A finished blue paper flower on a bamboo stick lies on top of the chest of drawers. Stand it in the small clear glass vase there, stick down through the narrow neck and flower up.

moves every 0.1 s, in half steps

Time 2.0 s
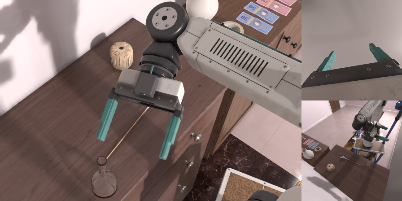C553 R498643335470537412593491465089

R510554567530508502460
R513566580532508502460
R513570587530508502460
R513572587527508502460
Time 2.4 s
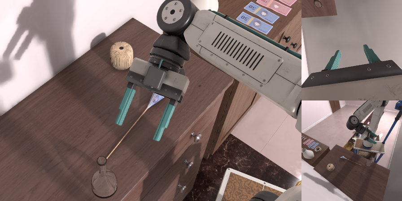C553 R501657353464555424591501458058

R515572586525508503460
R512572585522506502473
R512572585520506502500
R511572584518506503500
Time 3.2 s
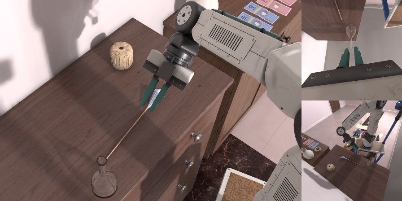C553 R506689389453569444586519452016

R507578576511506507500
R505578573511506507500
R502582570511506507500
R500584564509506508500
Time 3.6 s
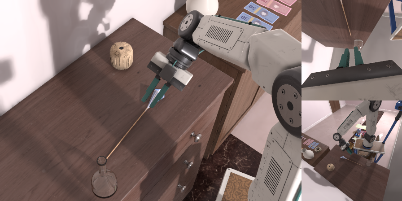C553 R507707405447569451582527450016

R497586557508506507500
R494574541508504504500
R492554522508504504500
R495532509
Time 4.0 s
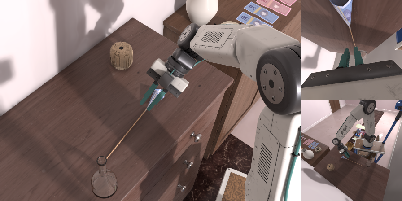C553 R506722413443570456579533449016

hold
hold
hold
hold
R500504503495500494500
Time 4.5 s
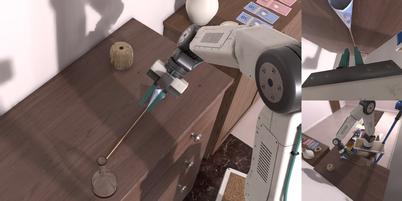C553 R506722413443570457579533449016

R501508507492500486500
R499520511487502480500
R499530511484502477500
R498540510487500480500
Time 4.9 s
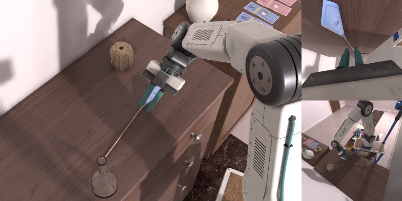C553 R506727415453573450582517446016

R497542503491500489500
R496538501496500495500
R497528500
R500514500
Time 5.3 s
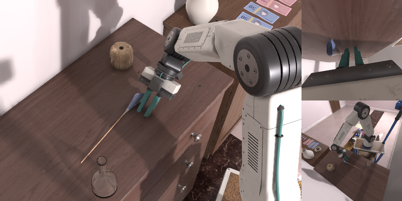C553 R505734416457573447583510446016

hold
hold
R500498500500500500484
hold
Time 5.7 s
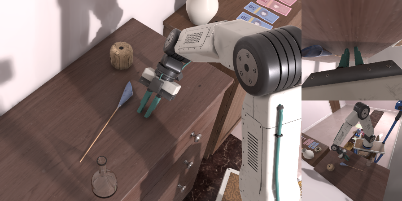C553 R505735416457573447583510445016

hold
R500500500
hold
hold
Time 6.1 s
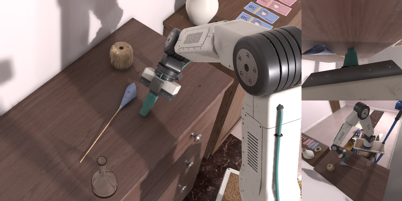C553 R505735416457573447583510445000

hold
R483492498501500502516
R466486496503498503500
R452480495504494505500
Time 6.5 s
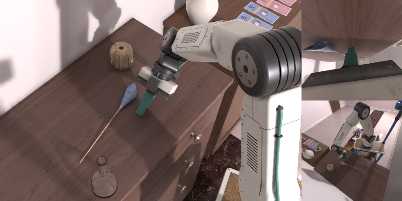C553 R501734416456573448584511446000

R441478494503494507500
R438482493503494507500
R445492495503494507500
R459506497502496506500
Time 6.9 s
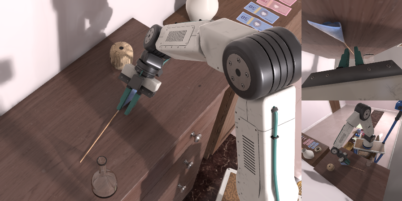C553 R489730414455572447585517451016

R476520499501498504500
R487524500501498504500
R493520501
R497512500
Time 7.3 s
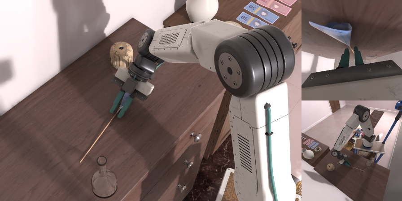C553 R485735414454571447586520452016

hold
hold
R500500500500500500484
hold
hold
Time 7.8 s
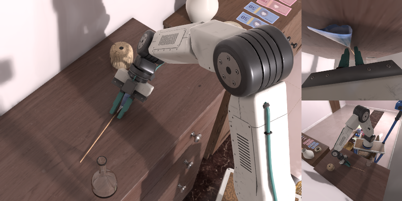C553 R485735414454571447586520452010

hold
hold
hold
R502482499504500502500
R500460497508498507500
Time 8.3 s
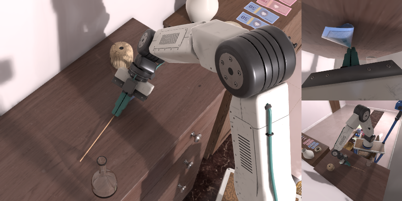C553 R485732414453572449586522453001

R498438491516494513500
R497424490521492517500
R496418485525492518500
R496426483525492516500
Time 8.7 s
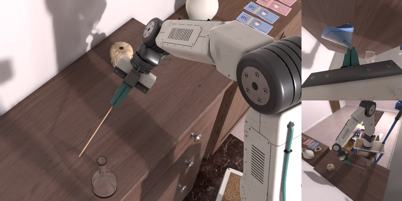C553 R484716411447574458584540463001

R497442484519492511500
R498464491512494508500
R499484496
hold
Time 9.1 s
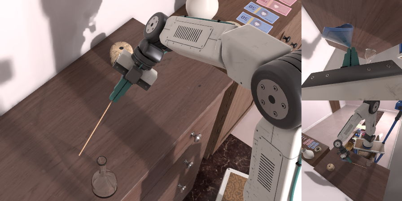C553 R484709410445574462583546470001

hold
hold
R501484494507498502500
R500466490513494507500
R499446480522490511500
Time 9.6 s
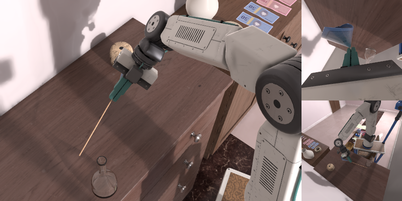C553 R484707409444575464583549472001

R497434474527486512500
R497426467531486513500
R497430467531486513500
R498432463532484511500
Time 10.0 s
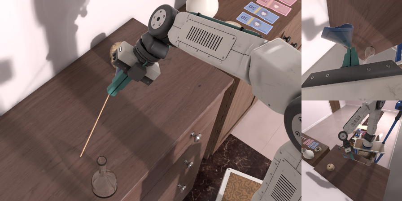C553 R483690402440576476579561495001

R497436464533486509500
R498438463533486509500
R499440460532484508500
R499444460533484507500
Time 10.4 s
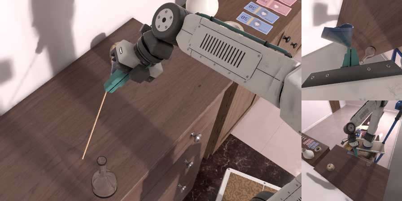C553 R482677393437577488574564521001

R497446458533486507500
R497450458534486504500
R497454458534486501500
R499456457534486501500
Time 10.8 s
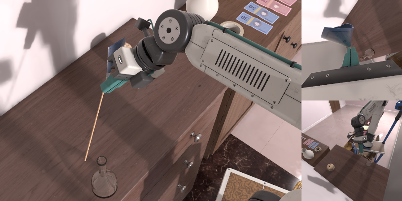C553 R482665384435576501569557545001

R499460457534484501500
R498464456533484499500
R498468456533486497500
R499470457533486497500
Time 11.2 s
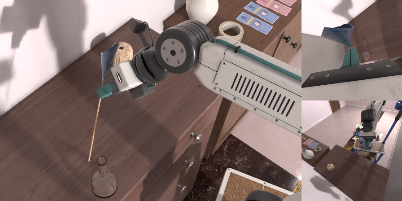C553 R481657374435575514563542566001

R499474457533484497500
R499480457533484494500
R499484457534486491500
R499488457531486491500
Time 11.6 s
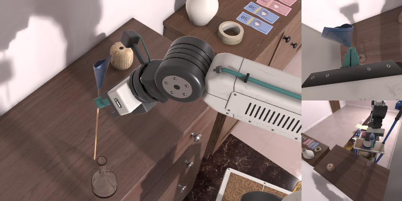C553 R481652365437573526556519581001

R499492460528486490500
R501496469524488491500
R499498480516492495500
R501500492
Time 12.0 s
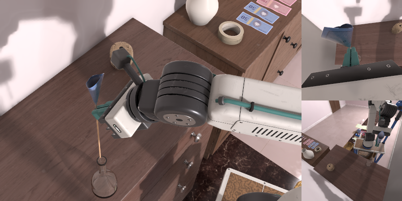C553 R481651358438571534549501587001

hold
R500500500
hold
R500502500
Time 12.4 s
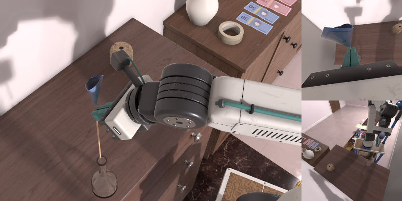C553 R481651358439571534549500587001

R500512500502500499500
R498524501
R498530501
R500532500
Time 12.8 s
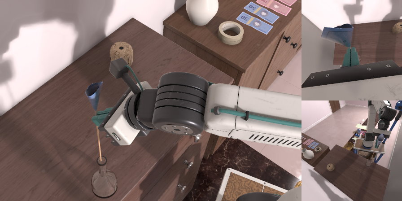C553 R481657358439571534549500587001

R500532500
R500536500
R500546500
R502556499
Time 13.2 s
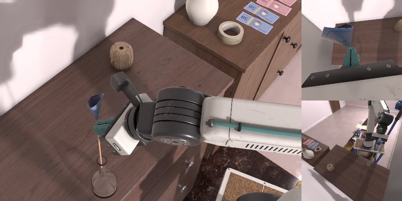C553 R481666358439571534549500587001

R502564499
R500570500
R500570500
R501566502
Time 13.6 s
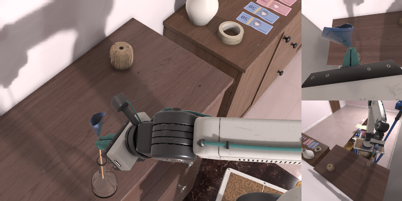C553 R481681358439571534549500587001

R500554500
R500542500
R502528499
R502518499
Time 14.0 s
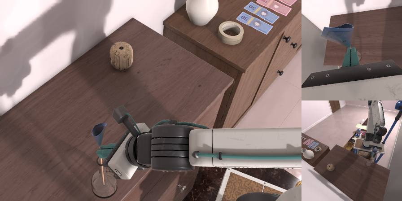C553 R481690358439571534549500587001

R500510500
hold
hold
R500500500499500498540
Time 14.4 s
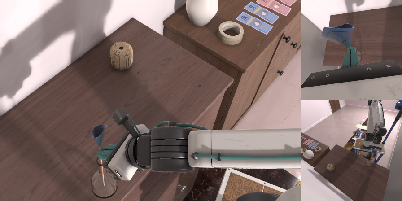C553 R481691358439571534549500587001

R500500500500500500540
R500500500500500500540
R500500500500500500540
R500500500500500500540
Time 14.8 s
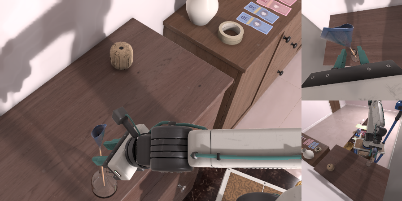C553 R481691358439572534549500587035

R502500499500500500510
R503498497
R517494492
R532486482
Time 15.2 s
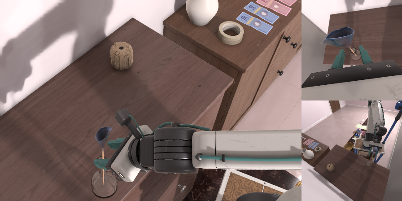C553 R484690356439572534549500587045

R550474473
R561464467
R562454466
R556452468
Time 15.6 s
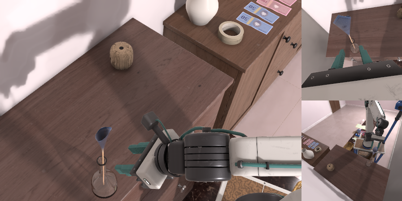C553 R496681349439571534549500587045

R544458475
R529468485
R514484492
hold
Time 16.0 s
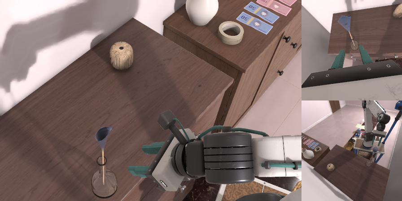C553 R502676346439572534549500587045

hold
hold
hold
hold
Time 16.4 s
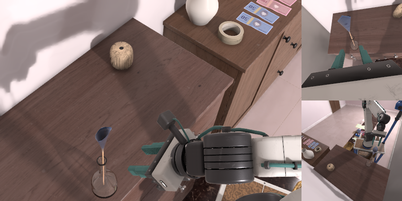C553 R502676346439572534549500587045

hold
hold
hold
hold
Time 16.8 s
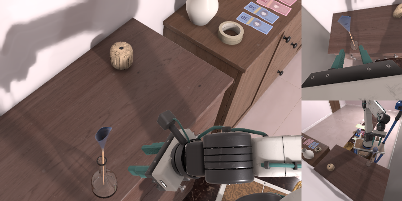C553 R502676346439572534549500587045

done
